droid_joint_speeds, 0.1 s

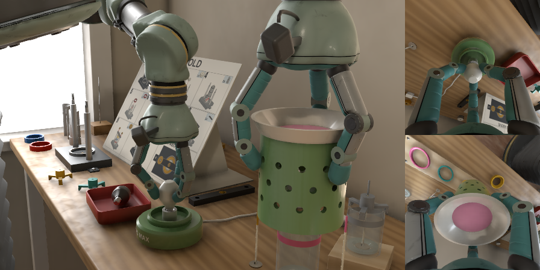R joints 108 51 -93 78 -129 130 57, 538 -390 230, 0 0 -100, -23 97 0, 80, tips 0 -47 147, 38 25 147, -44 27 146. L joints 104 -1 -110 83 -98 85 -137, 483 -77 82, 1 0 -100, -98 21 -1, 28, tips 0 22 146, 17 -11 145, -20 -9 145. Torso joints 278. Base. Camera 302 -778 368, 31 92 -25, 95 -32 1

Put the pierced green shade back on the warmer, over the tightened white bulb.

[0.00, 0.00, 0.00, 0.00, 0.00, 0.00, 0.00, 0.55, 0.000, 0.000, 0.000, 0.000, 0.000, 0.000, 0.000, 0.000, 0.000, 0.00, 0.00, 0.00, 0.00, 0.00, 0.00, 0.00, 0.77, 0.000, 0.016, 0.002, 0.013, -0.005, 0.001, -0.015, -0.001, 0.001, 0.000, 0.000, 0.000, 0.00]
